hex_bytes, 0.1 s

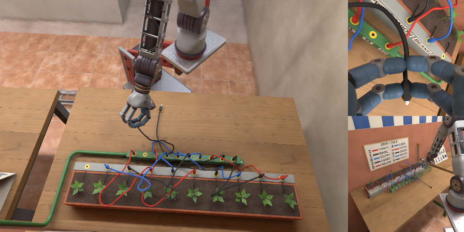R -155 752 378, -27 75 -60, -70 -58 -41, 0, tips 18 -7 129, 18 7 131, -18 11 129, -18 -11 129. Base. Camera 939, 1 87 49, 100 -1 0

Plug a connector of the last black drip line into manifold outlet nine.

85B7D385B7668D9900FFE800800800800800800800800800800800800800800800
